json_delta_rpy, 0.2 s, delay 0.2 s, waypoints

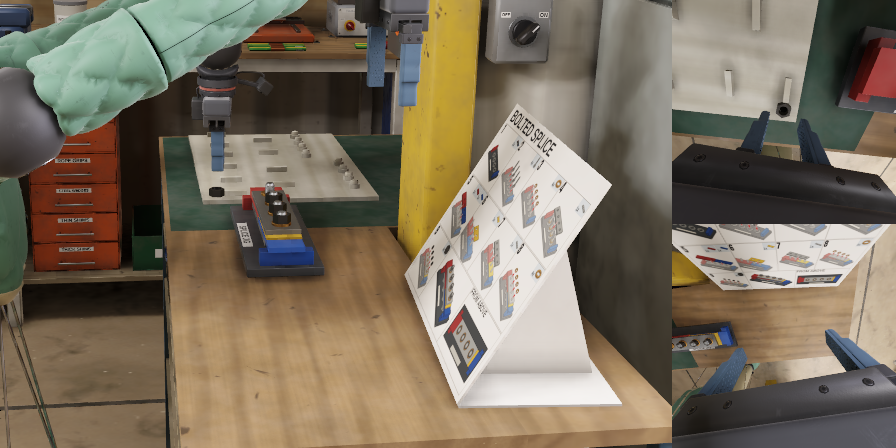R 605 -714 331, 0 0 -100, 0 -100 0, 110. L 513 -60 73, 0 0 -100, -21 -98 0, 40. Camera 164 -1978 581, 27 91 -30, 96 -28 3

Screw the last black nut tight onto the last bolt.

{"right": {"position": {"x": -1.0, "y": 0.5, "z": 0.9}, "rotation": {"roll": -0.1, "pitch": 0.0, "yaw": 0.0}}, "left": {"position": {"x": -0.4, "y": 1.3, "z": -8.5}, "rotation": {"roll": 0.0, "pitch": 0.0, "yaw": -0.1}}}
